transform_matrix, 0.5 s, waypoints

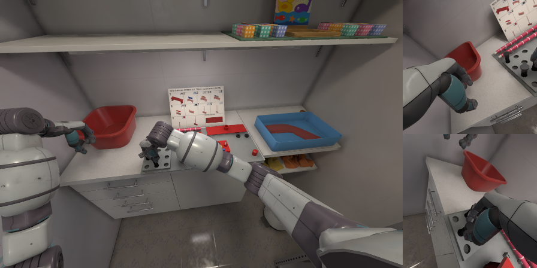R 600 184 969, 0 -1 -100, 74 67 -1, 23, tips 21 35 152, 30 79 154, 5 77 154. L 616 459 1092, -1 0 -100, -100 1 1, 43, tips 21 -26 153, 30 -89 155, 6 -90 154. Base. Head -8 42. Camera 116 -11 1551, 74 -10 -67, -14 -99 0
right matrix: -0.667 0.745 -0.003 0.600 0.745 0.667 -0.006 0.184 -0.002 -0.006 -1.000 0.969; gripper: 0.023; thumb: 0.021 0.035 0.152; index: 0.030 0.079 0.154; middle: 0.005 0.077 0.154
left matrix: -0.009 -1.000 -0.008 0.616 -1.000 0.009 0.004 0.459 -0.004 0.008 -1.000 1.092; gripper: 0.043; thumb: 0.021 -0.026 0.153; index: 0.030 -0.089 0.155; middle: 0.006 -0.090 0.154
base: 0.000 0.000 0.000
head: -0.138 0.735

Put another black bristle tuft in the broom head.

right matrix: -0.667 0.745 -0.003 0.600 0.745 0.667 -0.006 0.184 -0.003 -0.006 -1.000 1.033; gripper: 0.008; thumb: 0.022 0.044 0.151; index: 0.030 0.072 0.152; middle: 0.006 0.075 0.153
left matrix: -0.009 -1.000 -0.008 0.616 -1.000 0.009 0.004 0.459 -0.004 0.008 -1.000 1.091; thumb: 0.022 -0.026 0.153; middle: 0.006 -0.089 0.154
